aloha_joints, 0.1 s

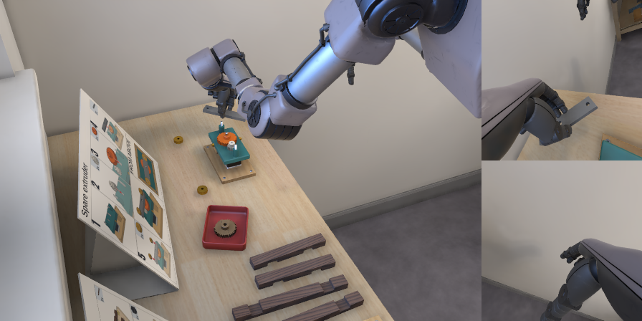R joints 30 -15 62 161 56 -171, 636 -9 973, 0 0 -100, 100 0 0, 96, tips 15 -12 123, 26 105 124, 5 106 125, -16 106 122, -40 102 103. L joints 21 19 70 42 -63 -44, 566 372 927, 1 1 -100, -85 52 0, 21, tips 15 -28 124, 22 -63 125, 5 -63 125, -12 -42 56, -28 -40 51. Torso joints 719. Base. Camera -570 559 1720, 75 -15 -65, -20 -98 0
[0.359, 0.336, 1.220, 0.737, -1.094, -0.765, 0.21, 0.015, -0.028, 0.124, 0.022, -0.063, 0.125, 0.005, -0.063, 0.125, -0.012, -0.042, 0.056, -0.028, -0.040, 0.051, 0.524, -0.268, 1.074, 2.819, 0.974, -2.989, 1.00, 0.015, -0.012, 0.123, 0.026, 0.105, 0.124, 0.005, 0.106, 0.125, -0.016, 0.106, 0.122, -0.040, 0.102, 0.103, 0.719, 0.000, 0.000, 0.000]

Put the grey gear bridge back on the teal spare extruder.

[0.286, 0.446, 1.410, 0.927, -1.282, -0.894, 0.06, 0.018, -0.051, 0.117, 0.021, -0.051, 0.122, 0.005, -0.053, 0.121, -0.012, -0.042, 0.056, -0.027, -0.040, 0.051, 0.524, -0.268, 1.075, 2.818, 0.974, -2.989, 1.00, 0.015, -0.012, 0.123, 0.026, 0.105, 0.124, 0.005, 0.106, 0.125, -0.016, 0.106, 0.122, -0.040, 0.102, 0.103, 0.719, 0.000, 0.000, 0.000]
